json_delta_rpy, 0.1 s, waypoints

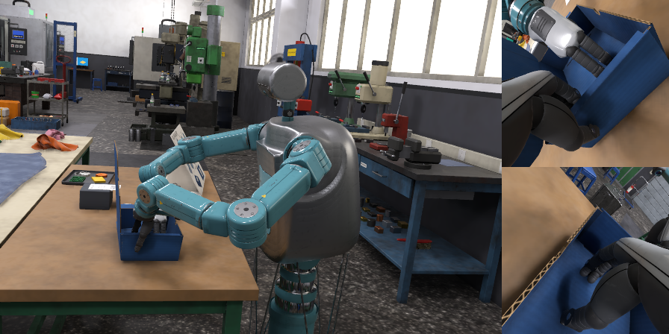R 483 48 20, 1 1 -100, -11 99 1, 55, tips 16 11 125, 21 81 125, 4 81 125. L 541 157 49, 21 2 -98, -13 99 0, 5, tips 15 -37 123, 22 -57 124, 4 -58 123. Base. Camera 507 1492 577, -20 -96 -20, -98 18 9

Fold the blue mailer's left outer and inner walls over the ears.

{"right": {"position": {"x": -0.7, "y": -0.6, "z": -12.1}, "rotation": {"roll": 1.0, "pitch": 0.1, "yaw": 0.5}, "grip": 0.42, "thumb": {"thumb_x": -4.2, "thumb_y": 5.3, "thumb_z": 0.0}, "index": {"index_x": 0.0, "index_y": -0.9, "index_z": 0.6}, "middle": {"middle_x": 0.0, "middle_y": -0.3, "middle_z": 0.2}}, "left": {"position": {"x": 1.0, "y": 0.1, "z": 3.7}, "rotation": {"roll": -0.5, "pitch": 0.3, "yaw": -0.1}, "grip": 0.00, "thumb": {"thumb_x": 1.7, "thumb_y": -20.2, "thumb_z": -8.5}, "index": {"index_x": -1.4, "index_y": 13.0, "index_z": -5.5}, "middle": {"middle_x": 0.5, "middle_y": 7.4, "middle_z": -3.5}}, "base": {"forward": 0.0, "left": -0.2, "turn_left": 0.0}}
